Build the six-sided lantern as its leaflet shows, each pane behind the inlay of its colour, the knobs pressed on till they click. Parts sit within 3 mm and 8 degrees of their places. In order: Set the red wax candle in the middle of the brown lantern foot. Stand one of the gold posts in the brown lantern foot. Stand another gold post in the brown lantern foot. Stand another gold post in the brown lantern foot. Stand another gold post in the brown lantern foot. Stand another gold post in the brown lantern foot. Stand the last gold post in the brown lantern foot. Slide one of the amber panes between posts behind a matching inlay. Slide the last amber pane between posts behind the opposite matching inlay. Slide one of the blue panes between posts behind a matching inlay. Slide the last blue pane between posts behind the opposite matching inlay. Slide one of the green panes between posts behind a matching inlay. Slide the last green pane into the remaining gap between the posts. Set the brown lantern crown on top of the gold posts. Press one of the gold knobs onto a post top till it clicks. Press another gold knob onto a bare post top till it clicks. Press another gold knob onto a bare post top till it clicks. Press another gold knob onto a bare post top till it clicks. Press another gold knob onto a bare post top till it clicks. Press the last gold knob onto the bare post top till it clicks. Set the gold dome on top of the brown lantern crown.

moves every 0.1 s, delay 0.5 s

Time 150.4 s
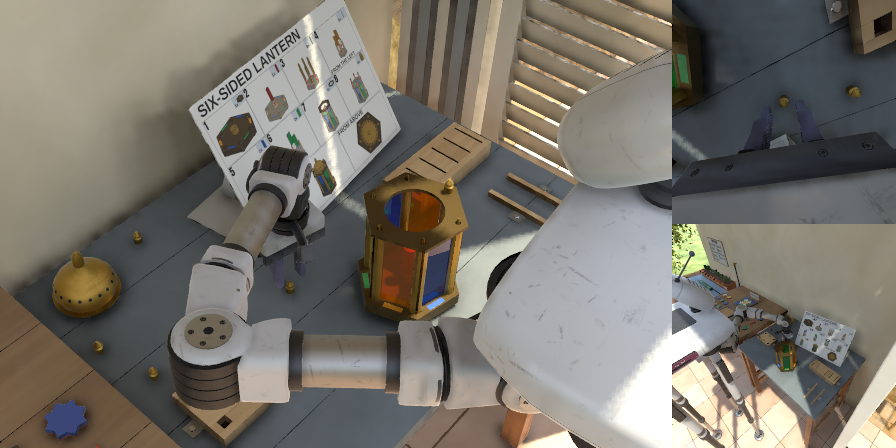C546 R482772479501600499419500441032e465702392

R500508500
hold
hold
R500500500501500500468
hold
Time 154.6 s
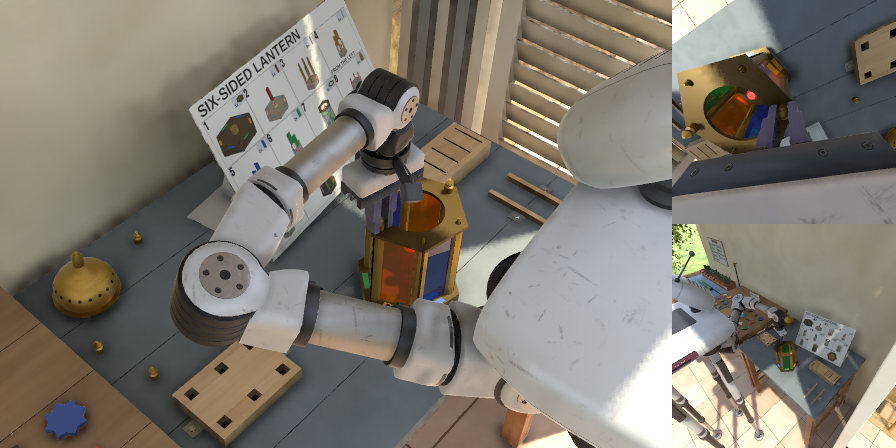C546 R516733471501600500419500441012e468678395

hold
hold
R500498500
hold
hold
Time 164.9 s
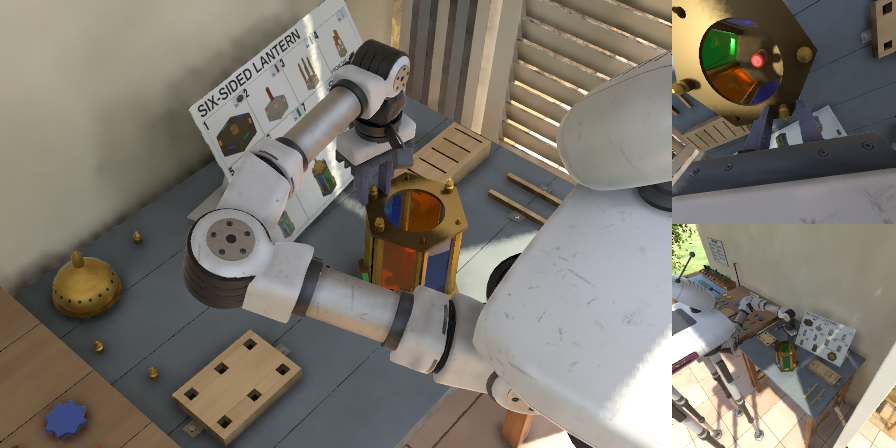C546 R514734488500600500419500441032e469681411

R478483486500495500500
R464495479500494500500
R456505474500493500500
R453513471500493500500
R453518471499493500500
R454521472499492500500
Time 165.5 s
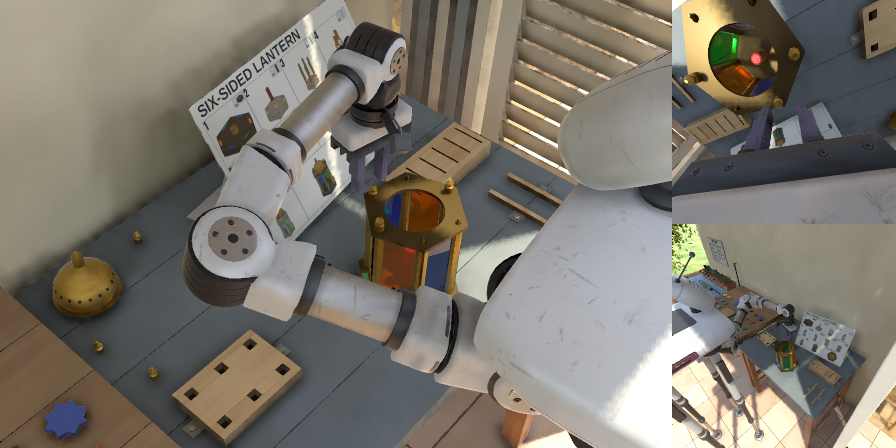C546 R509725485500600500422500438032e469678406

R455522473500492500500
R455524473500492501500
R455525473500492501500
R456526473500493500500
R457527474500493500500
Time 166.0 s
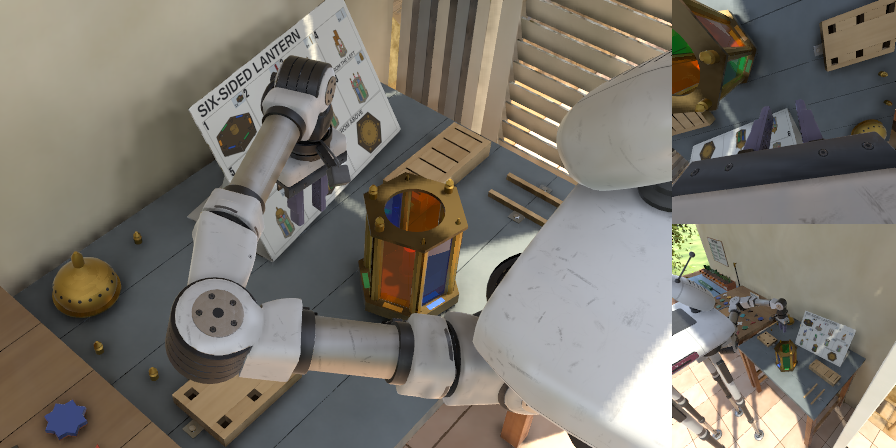C546 R482733469501600500432501427032e467685383

R457528474500492501500
R457529475500492501500
R458530475500493500500
R459532475500493500500
R461534477500492501500
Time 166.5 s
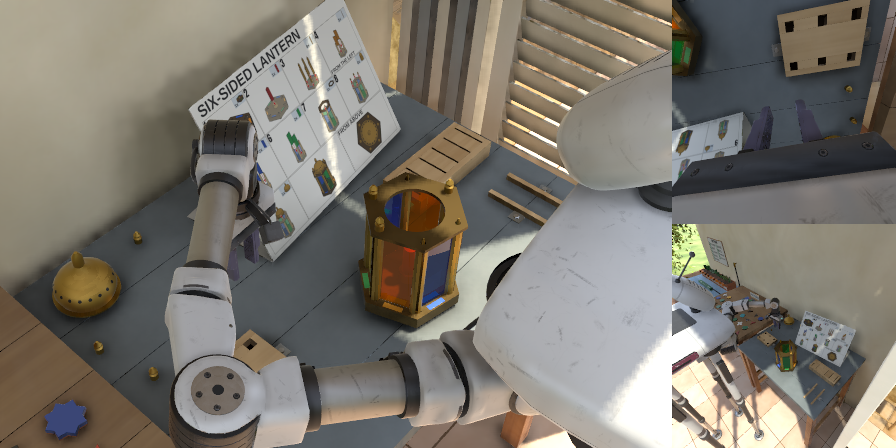C546 R461745456501600500441501419032e469694367

R464534479500492501500
R474530484500494501500
R484525490500496500500
R493514496
hold
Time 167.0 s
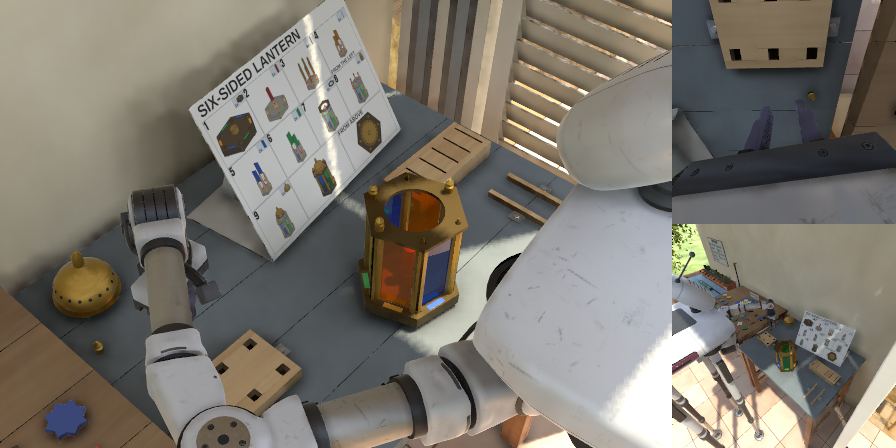C546 R437764441501600500455501411032e472703359

R500499500500500501500
R500499500
R500501500
R501509500
R502517500
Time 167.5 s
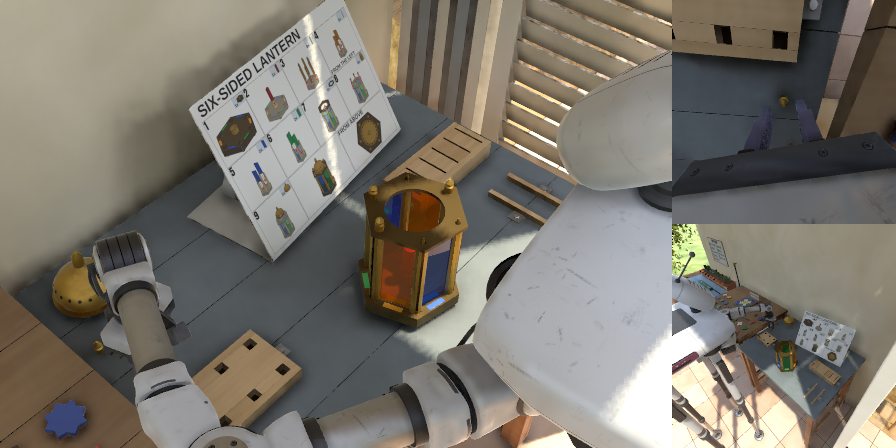C546 R431773437501600500459501409032e472708358

R501519500
R500515500
R500508500
hold
hold
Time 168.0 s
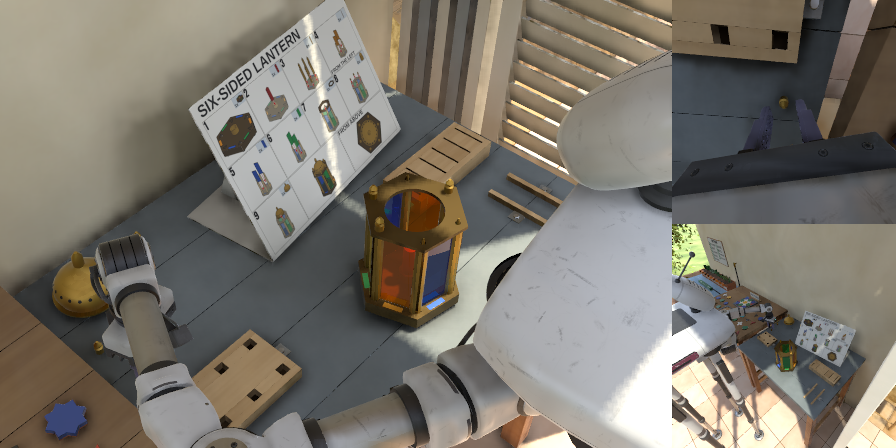C546 R432776437501600500459501409032e472709358

R500500500500500500468
hold
hold
hold
hold
hold
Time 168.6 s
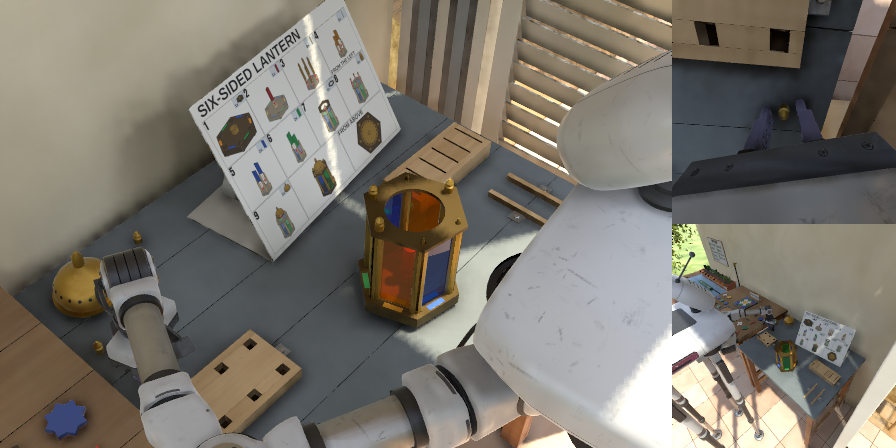C546 R432780437501600500459501409032e472711358

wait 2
R503488501
R509476502
R522468506
R535466510
R543467512
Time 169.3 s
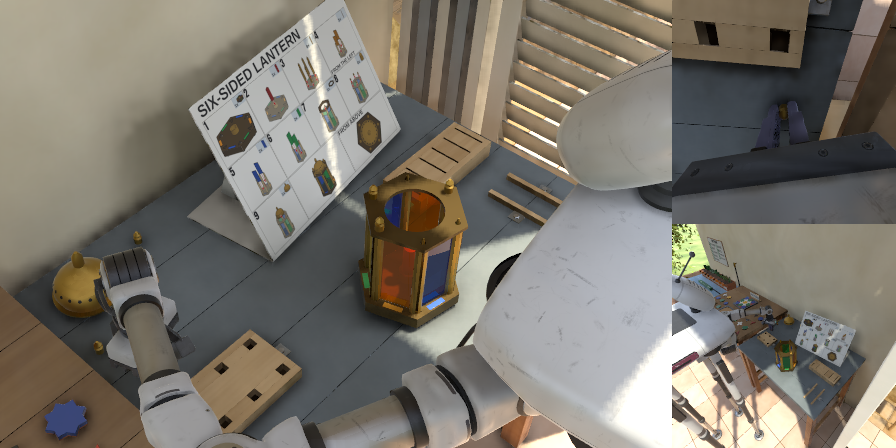C546 R432780437501600500459501409012e472711358

R546469512
R547471512
R548472512e499489503
R549474513
R549474514
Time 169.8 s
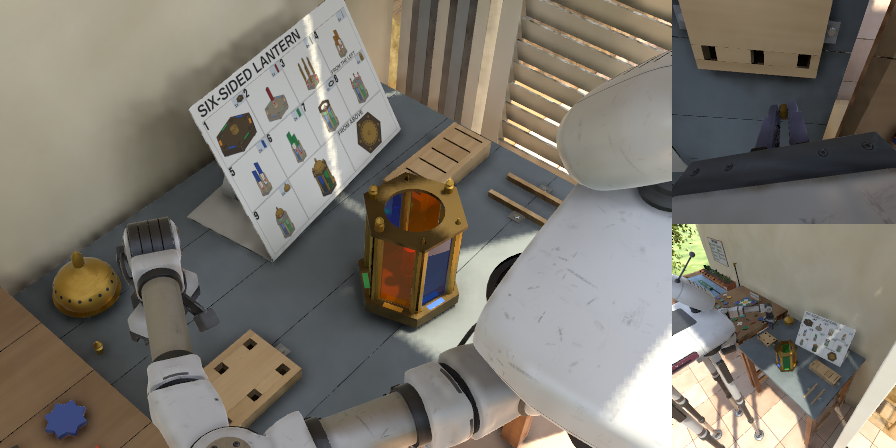C546 R448763442500600500459500409012e473703356

R549475514
R550475513
R551476513
R551477514
R551478514
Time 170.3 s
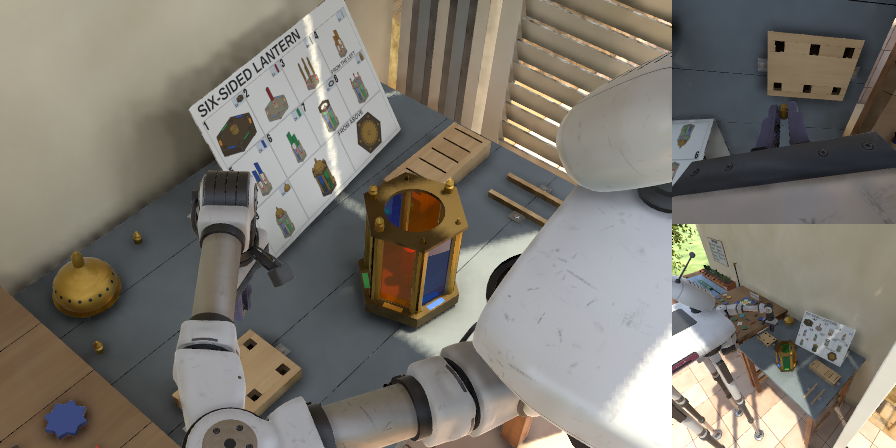C546 R471750448500600500460500409012e472696358

R551479514
R552480514
R553481514
R552484515
R550489514
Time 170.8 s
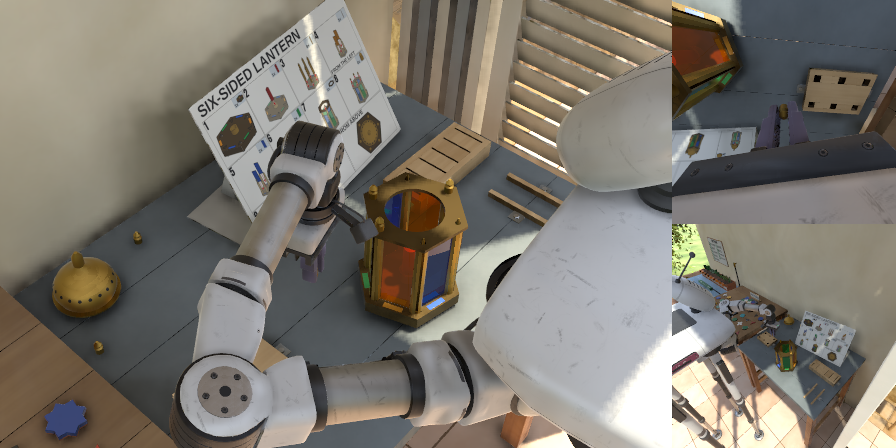C546 R497737455500600500460500409012e470686370

R539497511
R526504507
R513505504500500499500
hold
hold
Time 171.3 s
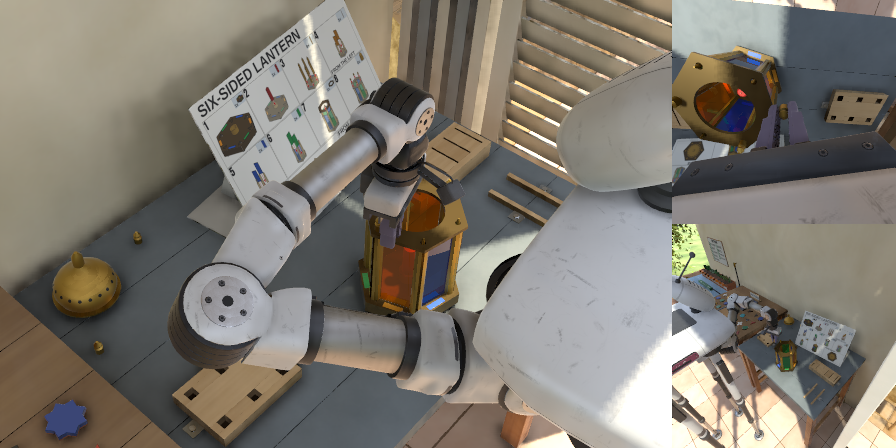C546 R524728462500600500460500408012e470674391

hold
R500502500
R500504500
R500506500
R500507500
R500508500
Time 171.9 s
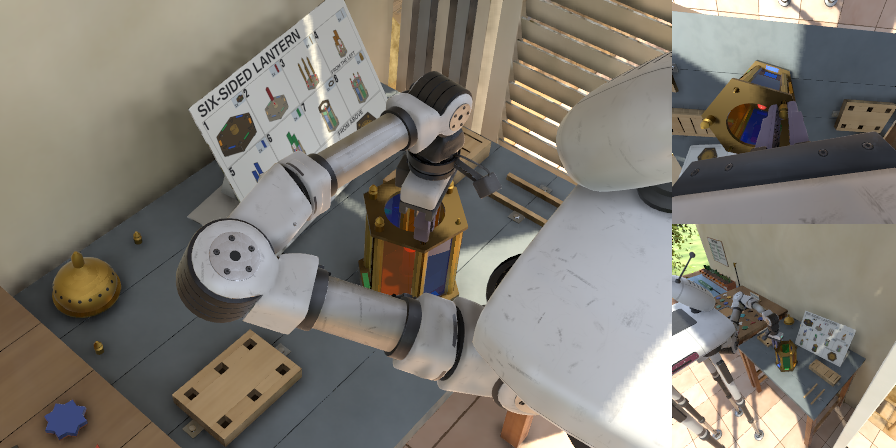C546 R531729464501600500460500408012e470672398

R500508500
R500507500
R500506500
R500504500
R500502500
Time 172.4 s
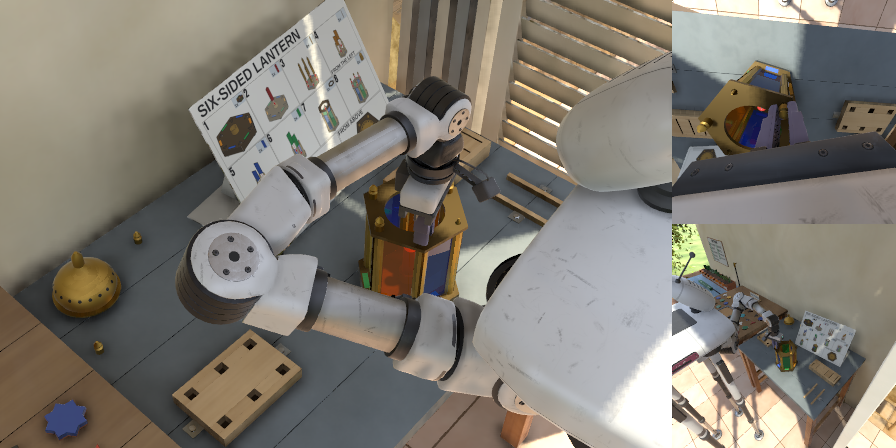C546 R531732464501600500460500408012e470673399

R499499500
R499497500
R500497500
hold
hold
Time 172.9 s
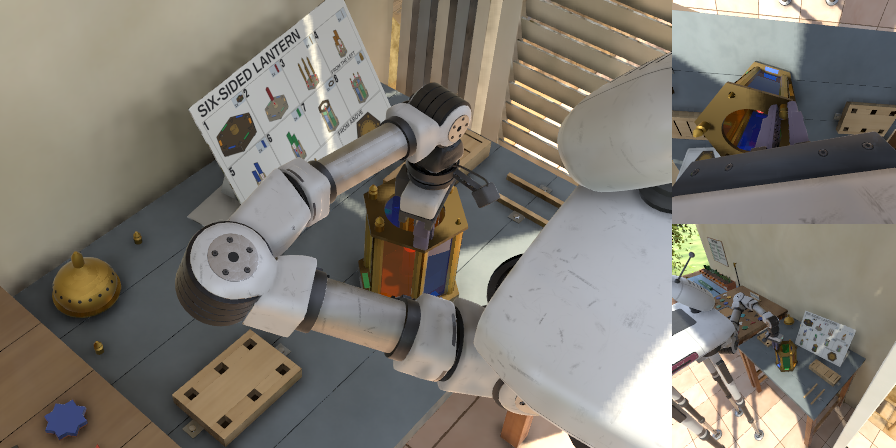C546 R531733464501600500460500409012e470674399

hold
R500499500
R500500500500500501520
R500501500
R500500500500500500500
hold
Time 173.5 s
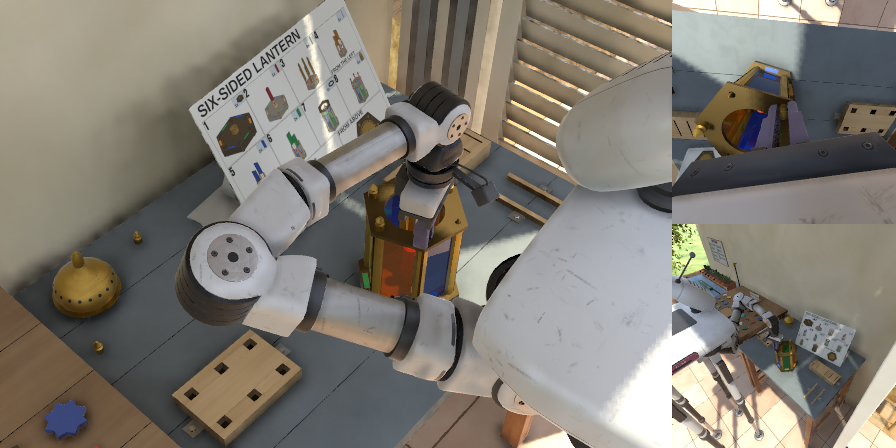C546 R531733464501600500460500408012e470674399

hold
hold
hold
hold
R499487500
R496475501
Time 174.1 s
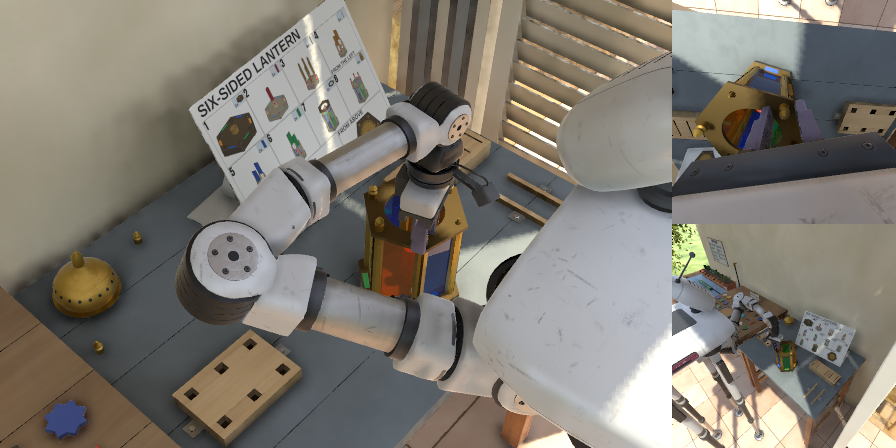C546 R531733464500600500460500408032e470674399

R485475502500500501500
R473483504
R459493508501500502500
R448501511
R444508512501500503500
R444512513501500503500
R446515514501500503500
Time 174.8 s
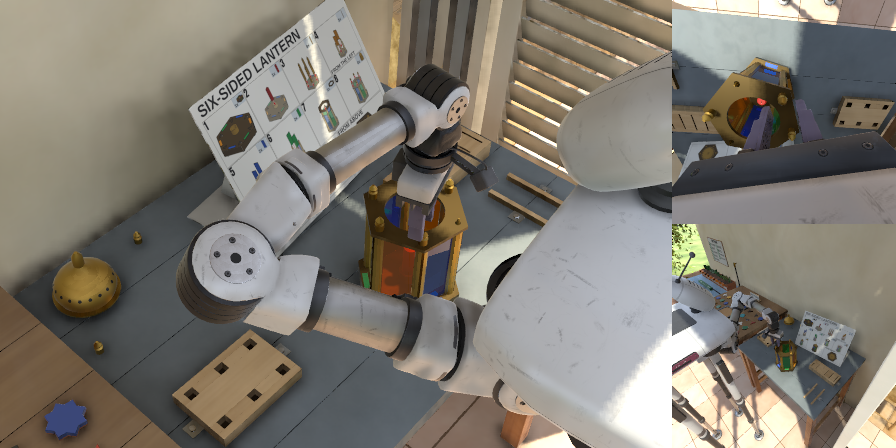C546 R527725465500600500460500409032e470672395

R446516515501500503500
R447518517502500503500
R448519518502500503500
R448520518501500503500
R449521519501500503500
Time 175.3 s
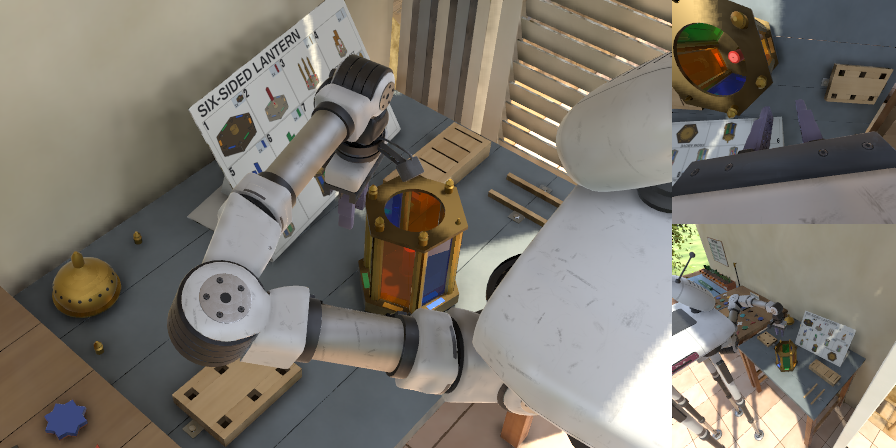C546 R499727471496600501460500409032e468680387

R450522520502500503500
R450522521502500503500
R451523522502500503500
R452524522501500504500
R452525523501500504500
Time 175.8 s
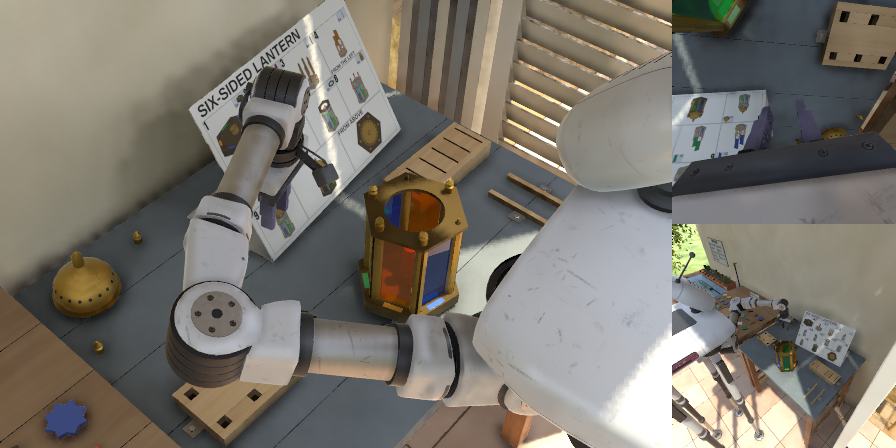C546 R469738480492600503460500409032e466687389

R453526524502500503500
R454527524502500503500
R455528525502500503500
R457529526502500503500
R461531525501500503500
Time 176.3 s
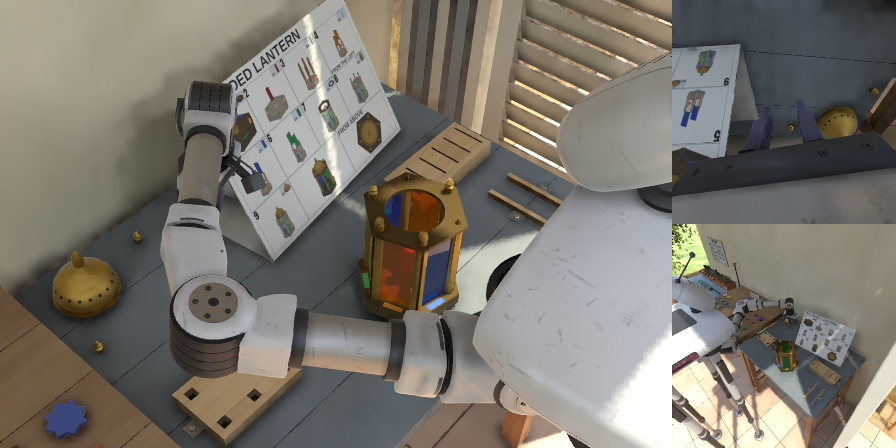C546 R445750490488599505460499409032e465694400

R472528519501501503500
R482523513501501503500
R491513507
hold
hold
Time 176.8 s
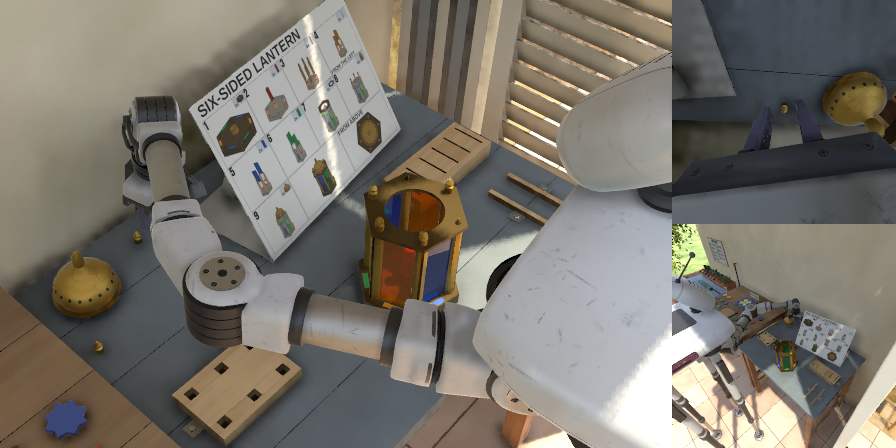C546 R421764502484598507460500408032e468703419

hold
R501509501
R501518501
R501520500
R500514500
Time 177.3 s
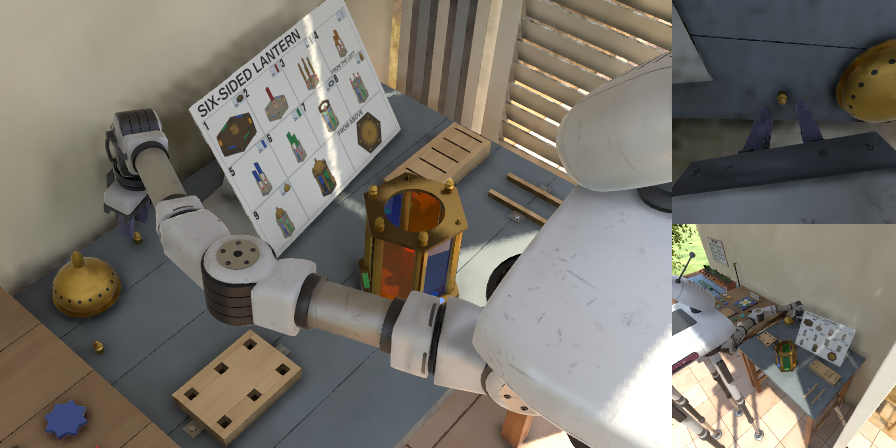C546 R414772506482598508459499409032e470707425

R500507500
hold
hold
R500500500500500500468
hold
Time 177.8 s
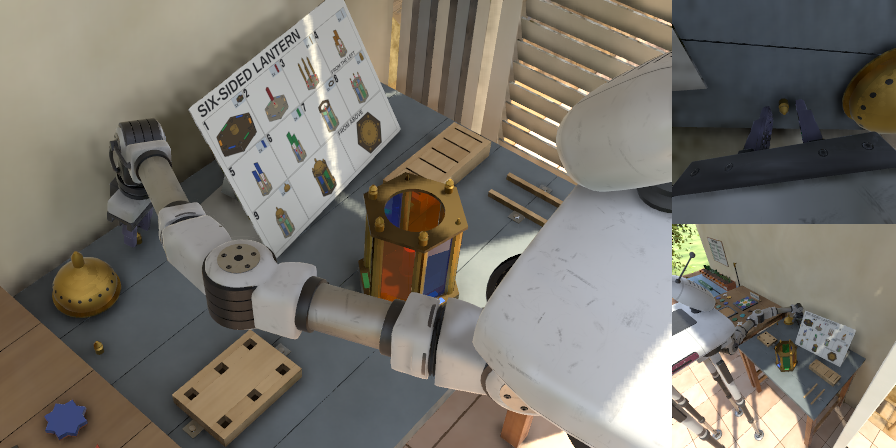C546 R414779506481598508459499409032e470710425

hold
hold
hold
hold
hold
hold
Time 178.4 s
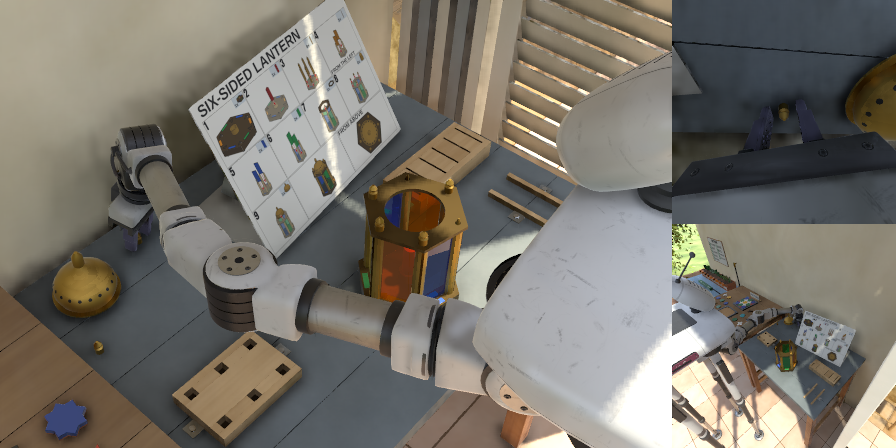C546 R414780506481598508459499409015e470711425

R502488499
R506475496
R516465490
R526463484
R534464481
R539467481
R542470482
